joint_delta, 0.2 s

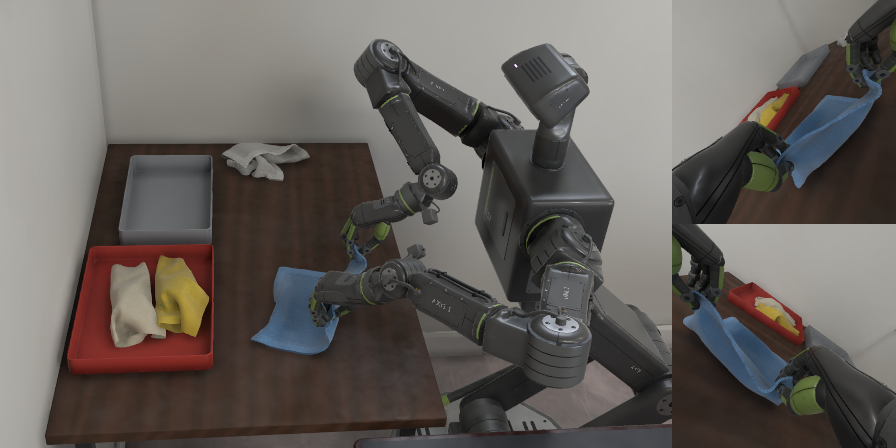R joints 121 13 -109 136 -118 90 -47, 370 -19 894, 22 2 -97, 97 -10 22, 0, tips 16 49 121, 22 60 125, 4 57 124, -13 54 122, -28 55 109. L joints 118 67 -119 126 76 -35 31, 447 172 894, 14 -18 -97, -78 58 -22, 0, tips 18 -46 122, 26 -57 125, 4 -52 123, -12 -51 122, -28 -53 109. Torso joints 286. Base. Camera 633 1393 1935, -12 -82 -56, -99 11 6

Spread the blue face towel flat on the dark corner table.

R475437488513486546574500t504522487i498481492m501493497r500501500l500500500 L472545490547412509542500t501474485i494519491m501502498r500500500l500500500 B500500500
